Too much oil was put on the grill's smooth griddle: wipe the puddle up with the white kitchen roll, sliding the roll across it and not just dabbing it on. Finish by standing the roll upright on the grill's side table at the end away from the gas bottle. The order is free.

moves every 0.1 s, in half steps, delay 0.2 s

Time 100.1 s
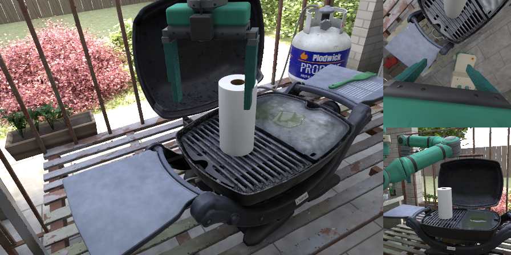C534 R504563365500600500594500466128e595509393

hold
R503506508
R507518519
R513534537
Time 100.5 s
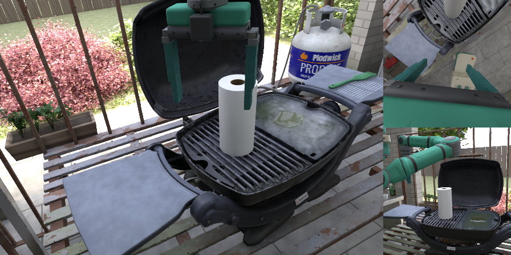C534 R504563365500600500594500466128e596509393

R518550554
R523560564
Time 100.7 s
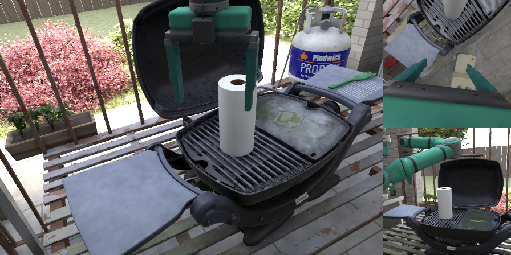C534 R505567369500600500594500466128e598512394

R525566568
R526566572
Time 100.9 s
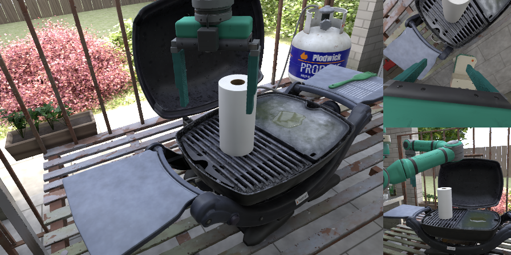C534 R507572374500600500594500466128e600514394

R526566574
R526566572
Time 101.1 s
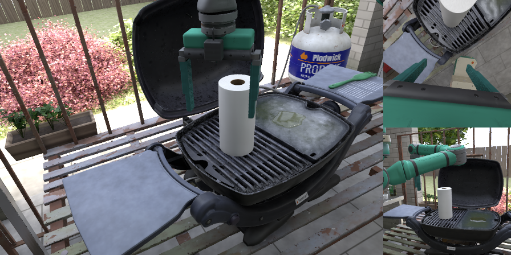C534 R511581384500600499594500466128e606523395

R526566572
R525562570
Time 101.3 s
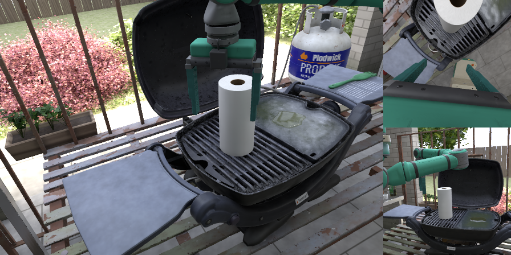C534 R514588392500600499594500466128e610528395

R525558568
R520546556
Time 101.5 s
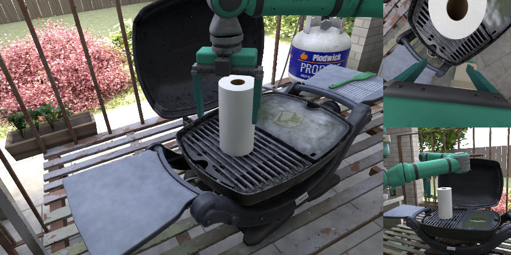C534 R516595399500600499594500466128e613533394

R515532541
R508516523
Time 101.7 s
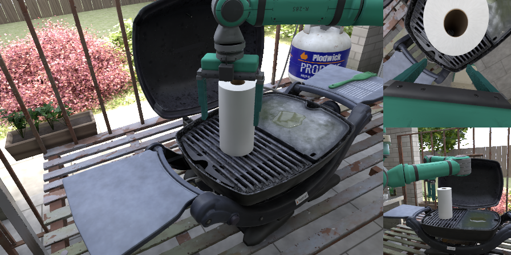C534 R519601406500600499594500466128e615536394

R503506510
hold
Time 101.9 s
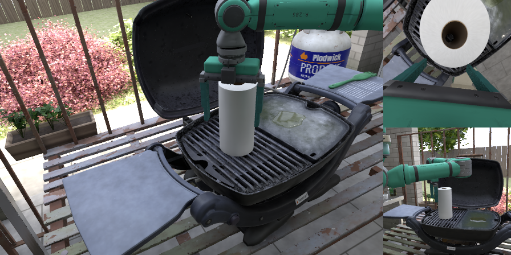C534 R520603408500600499594500466128e615537394

hold
hold
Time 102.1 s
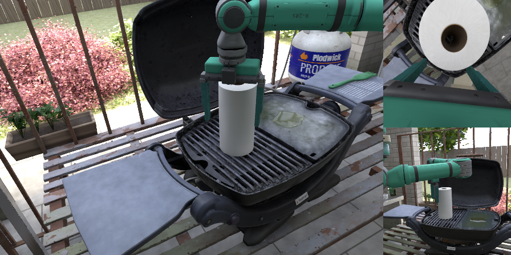C534 R520603409500600500594500466128e615537394

R503500510
R508504525
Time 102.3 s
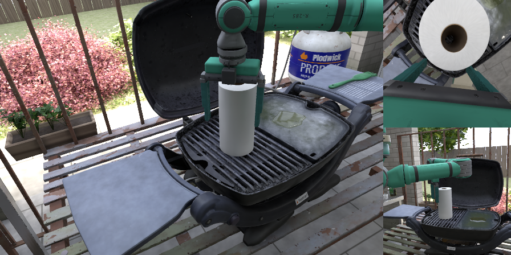C534 R520603409500600500594500466128e615537394

R515506541
R520508552
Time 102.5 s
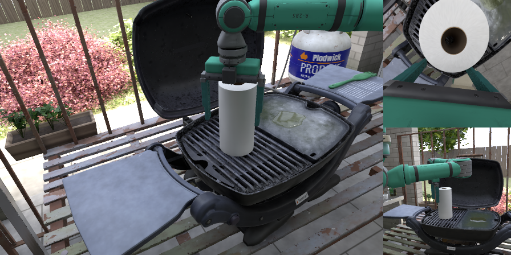C534 R520603412500600500594500466128e616537394

R522508554
R520510552
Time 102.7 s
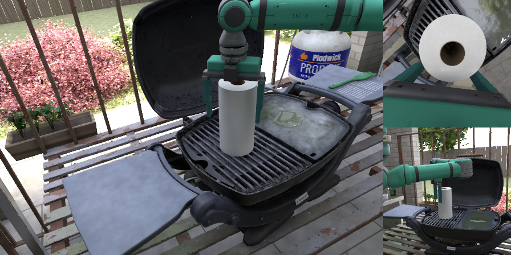C534 R522604416500600500594500466128e616537394

R513508543
R508504531
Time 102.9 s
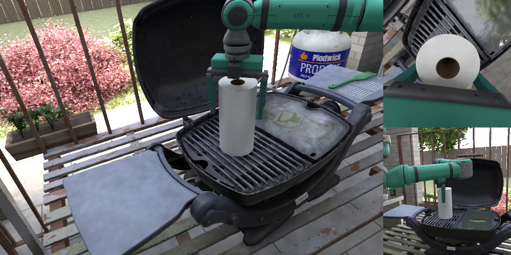C534 R525605423500600499594500466128e618538393

R503500514
R502500506
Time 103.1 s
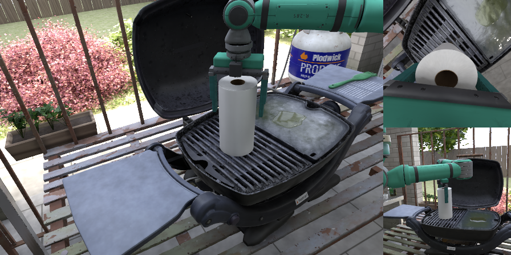C534 R526606426500600499594500466128e617539393

R504500502
R504500502
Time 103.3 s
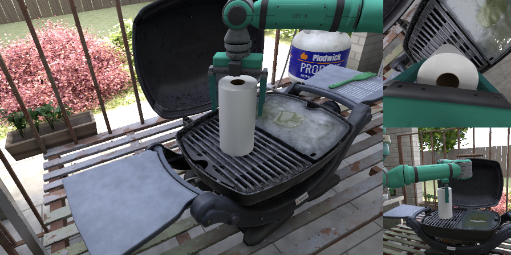C534 R526606427500600500594500466128e617539393

R502500502500500500460
R500500500500500500460
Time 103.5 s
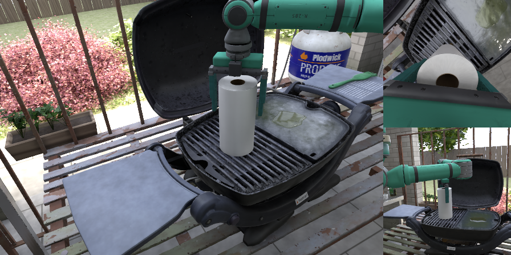C534 R526606427500600500594500466128e617539393

R500500500500500500469
hold
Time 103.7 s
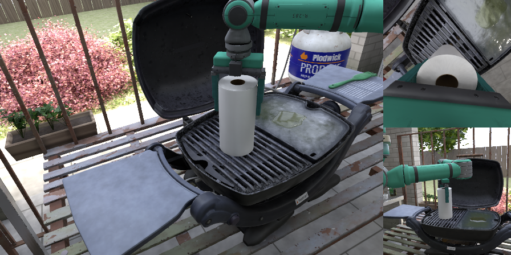C534 R526606427500600500594500466106e617539393

R500496500
R502484500
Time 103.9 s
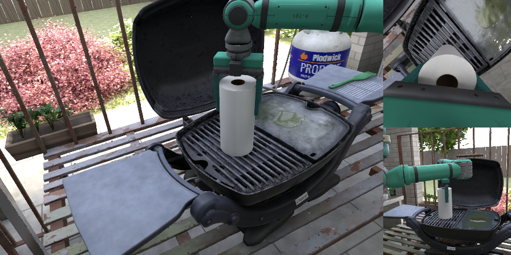C534 R526606427500600500594500466101e617539393

R508468501e504490498
R531460508
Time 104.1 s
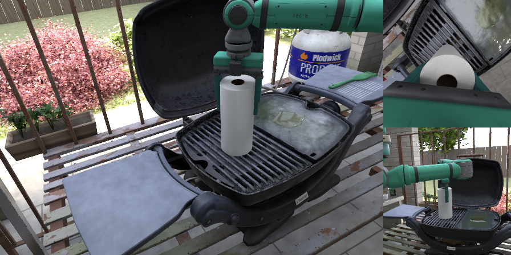C534 R527605427500600500594500466096e617538393

R559460517
R580474524
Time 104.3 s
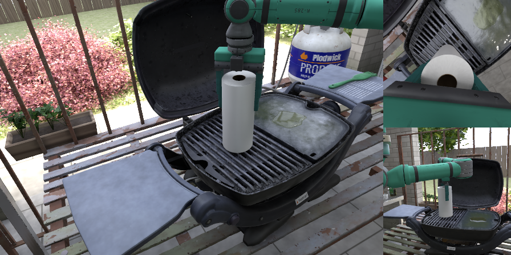C534 R529600428500600500594500466093e619537392

R592490527
R598498528
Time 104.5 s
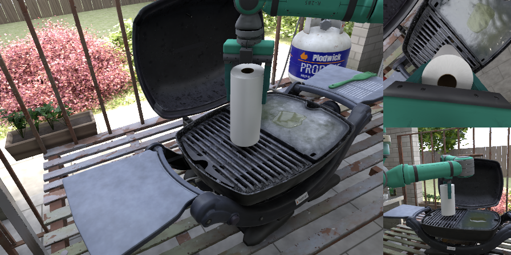C534 R538597431500600500594500466091e625535390

R596500528
R596500530500500500490
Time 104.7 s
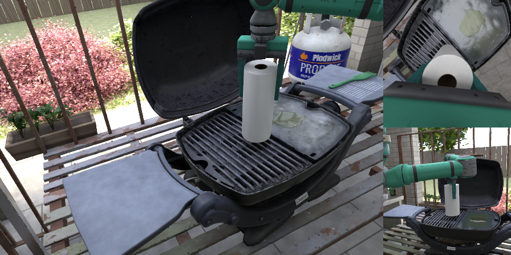C534 R548597434500600500594500466091e633535386

R596498530
R596498528
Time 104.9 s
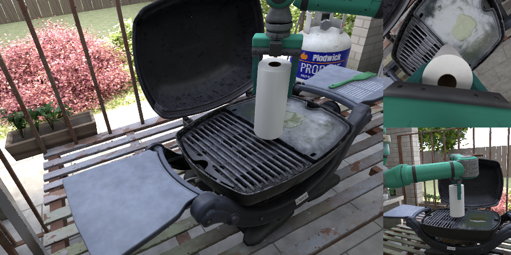C534 R559597437499600500594501466091e639535383

R596498528
R598498528
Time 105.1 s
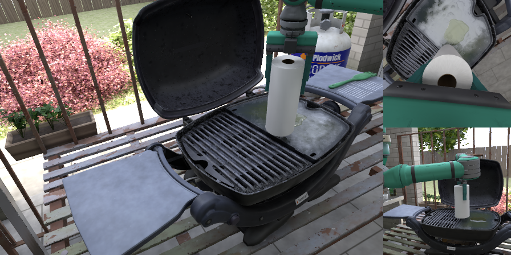C534 R569597440499600500594501466090e644536379

R598498530
R596500530e532506474
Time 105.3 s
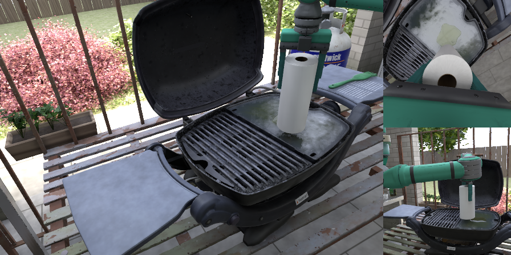C534 R580597443499600500594501466090e649536375

R592504527e528508476
R579520522e522512480
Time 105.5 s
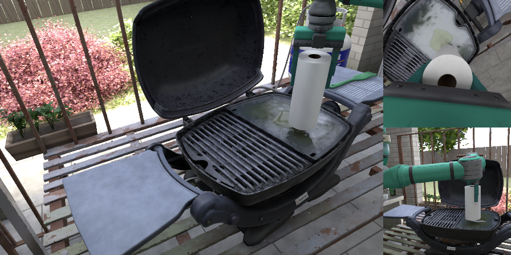C534 R590597446499600500594501466090e653536372

R559536519e515520487
R533538511
